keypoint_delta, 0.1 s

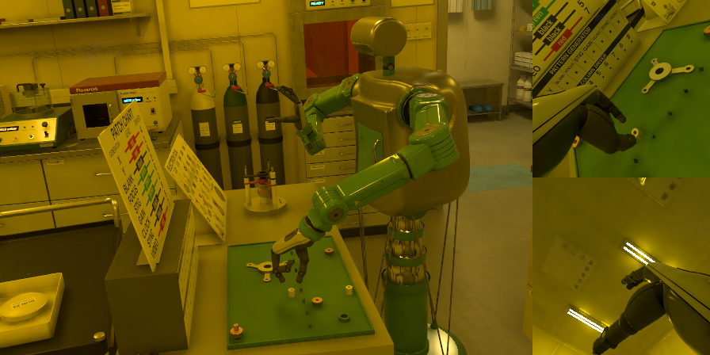R 6 354 1898, -91 -36 -22, 35 -93 8, 96, tips 15 -12 123, 21 106 124, 4 106 125. L 9 642 1164, 0 100 0, 98 0 -19, 14, tips 15 -26 124, 15 -67 125, 7 -43 74. Base. Camera 702, -2 31 95, 100 8 0

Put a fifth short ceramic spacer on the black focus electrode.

Rt500500500i500500500m500500500 L500510500496500501504500499t500500500i500501500m500500500
